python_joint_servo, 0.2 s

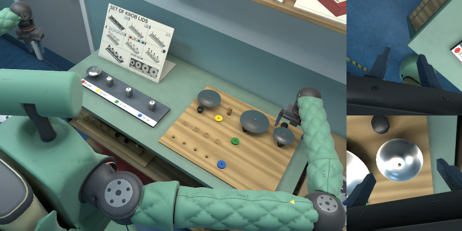R joints 103 65 -108 89 96 -84 24, 805 -550 103, 0 0 -100, 0 -100 0, 110. L joints 106 105 -93 122 93 -102 46, 450 663 184, 0 0 -100, 48 -88 0, 48. Torso joints 588. Base. Camera -149 -532 1124, 54 34 -77, 57 -82 4
right.servo_j([1.800, 1.127, -1.889, 1.559, 1.673, -1.459, 0.416])
right.gripper.move(0.110)
left.servo_j([1.851, 1.838, -1.632, 2.137, 1.621, -1.783, 0.805])
left.gripper.move(0.048)
torso.move(0.588)
base.move(0.000, 0.000, 0.000)

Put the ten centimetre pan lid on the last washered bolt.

right.servo_j([1.784, 1.127, -1.890, 1.560, 1.664, -1.444, 0.417])
